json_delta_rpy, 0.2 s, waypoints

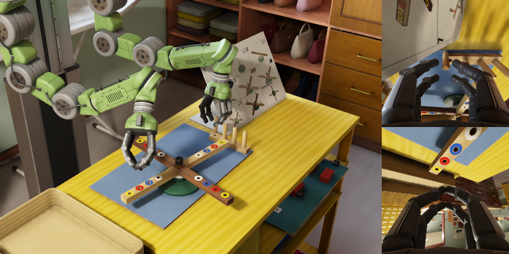R 622 -176 164, 40 -58 -71, 82 57 0, 0, tips 18 -6 146, 18 7 146, -18 6 146, -18 -7 146. L 541 269 82, 2 -20 -98, 100 7 1, 25, tips 18 20 146, 18 -21 147, -18 -20 147, -18 20 146. Base. Camera 1481 -918 987, -56 64 -53, 75 67 1

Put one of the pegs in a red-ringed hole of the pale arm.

{"right": {"thumb": {"thumb_x": 0.0, "thumb_y": 2.6, "thumb_z": -1.1}, "index": {"index_x": 0.0, "index_y": -3.1, "index_z": -1.0}, "middle": {"middle_x": 0.0, "middle_y": -3.7, "middle_z": -1.4}, "ring": {"ring_x": 0.0, "ring_y": 3.4, "ring_z": -1.6}}, "left": {"position": {"x": 0.3, "y": 0.1, "z": 0.1}, "grip": 0.13, "thumb": {"thumb_x": 0.0, "thumb_y": -4.0, "thumb_z": 0.0}, "index": {"index_x": 0.0, "index_y": 5.0, "index_z": 0.0}, "middle": {"middle_x": 0.0, "middle_y": 5.0, "middle_z": 0.0}, "ring": {"ring_x": 0.0, "ring_y": -4.0, "ring_z": 0.0}}, "base": {"forward": 0.1, "left": 0.0, "turn_left": 0.0}}
